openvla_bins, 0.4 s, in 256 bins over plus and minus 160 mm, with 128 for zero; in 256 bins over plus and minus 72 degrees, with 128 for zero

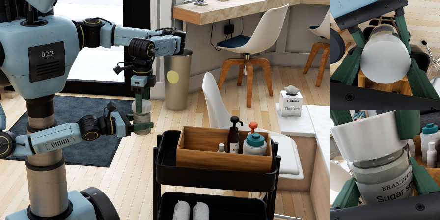R -65 38 1813, 95 -12 29, 31 40 -86, 66. L -80 -17 1781, -1 90 43, 25 -41 88, 66. Camera 1683, 1 -91 -42

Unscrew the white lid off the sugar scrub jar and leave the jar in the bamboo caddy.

128 129 128 128 128 128 129 128 127 128 129 55 94 130
